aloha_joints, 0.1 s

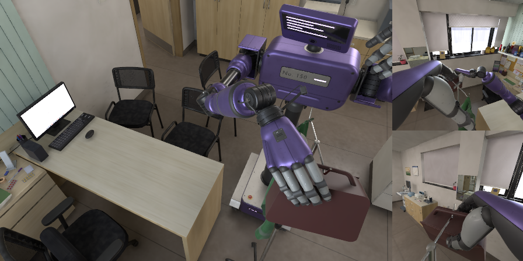R joints 90 7 -46 71 65 -65 42, 908 148 861, 6 63 -77, 89 32 33, 94, tips 26 22 218, 37 144 219, 7 142 219, -22 139 213, -48 151 191. L joints 125 41 -45 99 -83 101 -100, 519 191 1135, 13 -59 -80, -99 0 -15, 168, tips 26 19 216, 37 -182 218, 7 -183 219, -22 -184 213, -49 -181 180. Torso joints 635. Camera 1472 24 1593, -60 -33 -72, -45 89 -3
[2.174, 0.708, -0.787, 1.729, -1.444, 1.764, -1.740, 1.00, 0.026, 0.019, 0.216, 0.037, -0.182, 0.218, 0.007, -0.183, 0.219, -0.022, -0.184, 0.213, -0.049, -0.181, 0.180, 1.572, 0.120, -0.805, 1.240, 1.126, -1.140, 0.736, 0.56, 0.026, 0.022, 0.218, 0.037, 0.144, 0.219, 0.007, 0.142, 0.219, -0.022, 0.139, 0.213, -0.048, 0.151, 0.191, 0.635]

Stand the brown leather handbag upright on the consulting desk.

[2.174, 0.709, -0.787, 1.730, -1.444, 1.764, -1.738, 1.00, 0.026, 0.018, 0.216, 0.037, -0.182, 0.218, 0.007, -0.183, 0.219, -0.022, -0.184, 0.213, -0.049, -0.181, 0.180, 1.510, 0.148, -0.788, 1.328, 1.052, -1.008, 0.717, 0.47, 0.028, 0.053, 0.214, 0.036, 0.127, 0.218, 0.007, 0.133, 0.217, -0.021, 0.136, 0.212, -0.048, 0.151, 0.191, 0.635]
